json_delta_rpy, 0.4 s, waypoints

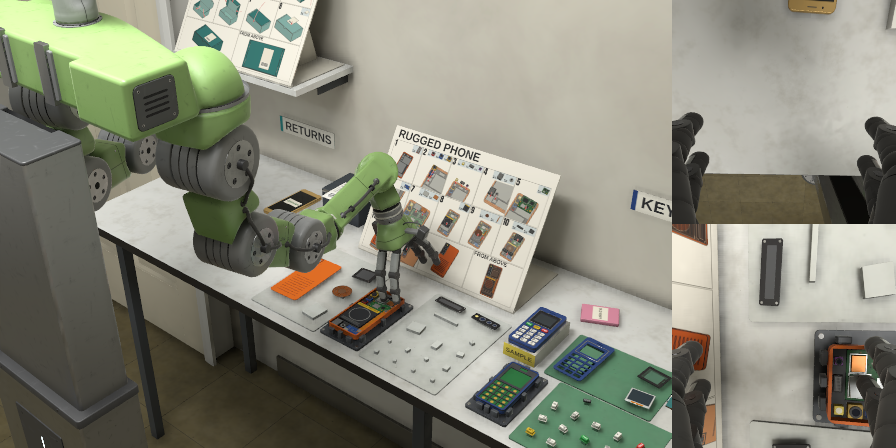R 607 -166 47, 13 -25 -96, -99 -4 -12, 126, tips 18 -74 146, 18 74 147, -18 72 147, -18 -74 147. L 532 357 164, 0 0 -100, 0 -100 0, 126, tips 18 74 147, 18 -74 147, -18 -74 147, -18 74 147. Base. Camera -617 -1088 1077, 63 59 -50, 66 -75 -3

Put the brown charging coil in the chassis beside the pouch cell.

{"right": {"position": {"x": -14.3, "y": -0.8, "z": 9.5}, "rotation": {"roll": -0.1, "pitch": -0.3, "yaw": 0.0}, "thumb": {"thumb_x": 0.0, "thumb_y": 0.0, "thumb_z": 0.7}, "index": {"index_x": 0.0, "index_y": -0.2, "index_z": 0.5}, "middle": {"middle_x": 0.0, "middle_y": 1.0, "middle_z": 0.1}, "ring": {"ring_x": 0.0, "ring_y": 0.1, "ring_z": 0.1}}, "left": {"position": {"x": -0.5, "y": -0.2, "z": 0.6}, "rotation": {"roll": 0.1, "pitch": 0.0, "yaw": 0.0}}, "base": {"forward": 0.2, "left": 0.2, "turn_left": 0.0}}
